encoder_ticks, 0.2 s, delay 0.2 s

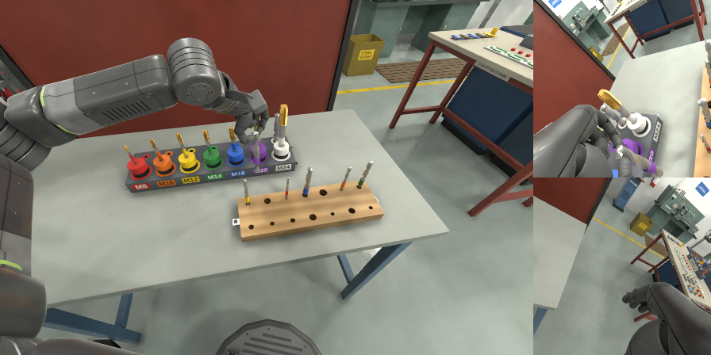R joints -39 87 91 102 92 -102 10, 327 -508 354, 0 0 -100, 100 0 0, 96, tips 15 -12 123, 21 106 124, 4 106 125, -13 107 122, -28 104 102. L joints 95 47 -81 112 69 -70 44, 499 122 193, 4 -2 -100, -91 41 -5, 4, tips 18 -32 107, 18 -59 108, 7 -44 63, -10 -41 57, -22 -41 52. Torso joints 288. Base. Head 11 46. Camera 91 13 526, 65 13 -75, 18 -98 -1
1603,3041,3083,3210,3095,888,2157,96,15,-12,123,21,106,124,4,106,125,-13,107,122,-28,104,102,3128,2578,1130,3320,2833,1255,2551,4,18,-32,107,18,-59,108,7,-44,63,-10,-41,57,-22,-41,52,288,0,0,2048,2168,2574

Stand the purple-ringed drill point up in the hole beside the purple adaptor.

1601,3038,3080,3211,3095,892,2156,96,15,-12,123,21,106,124,4,106,125,-13,107,122,-28,104,102,3157,2526,1126,3105,2816,1228,2548,0,19,-44,100,21,-46,101,7,-44,63,-11,-42,56,-22,-42,51,290,0,0,2048,2168,2574
